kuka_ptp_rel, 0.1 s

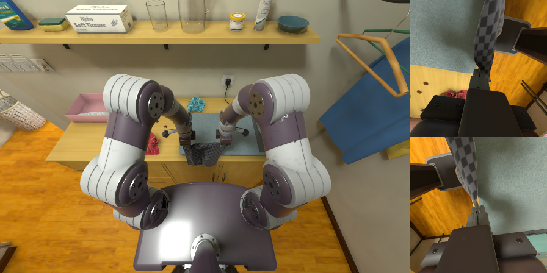R joints -17 12 32 108 0 28 -74, 373 -96 1038, 0 0 -100, 100 1 0, 6. L joints -17 12 32 109 0 28 -73, 368 92 1033, -1 0 -100, -100 0 1, 2. Torso joints 814. Base. Head 0 57. Camera 13 0 1676, 54 0 -84, 0 -100 0

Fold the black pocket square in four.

R: PTP_REL {A1 0.55, A2 2.67, A3 -0.32, A4 -2.68, A5 0.02, A6 0.34, A7 -0.57}
R: GRIP(5.2)
L: PTP_REL {A1 0.47, A2 2.57, A3 -0.09, A4 -2.38, A5 0.00, A6 -0.10, A7 -0.47}
L: GRIP(4.7)
